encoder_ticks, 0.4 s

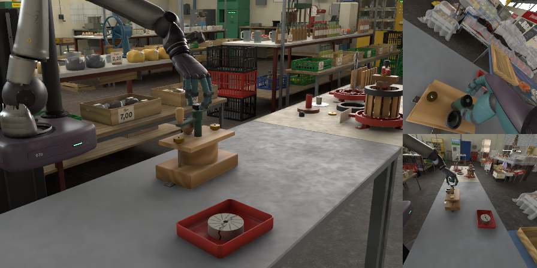R joints -64 14 -15 103 -36 49 79, 425 304 206, -1 0 -100, 99 -16 -1, 39, tips 15 20 124, 24 74 126, 7 74 126, -10 40 66, -22 40 58. Torso joints 597. Base. Camera 1155 -554 446, -62 74 -28, 77 64 -1
1324,2211,1872,3219,1633,2604,2950,39,15,20,124,24,74,126,7,74,126,-10,40,66,-22,40,58,597,0,0,2048

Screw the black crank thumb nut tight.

1519,2143,1978,3298,1885,2349,2312,39,15,20,124,24,74,126,7,73,126,-10,40,65,-21,40,59,597,0,0,2048
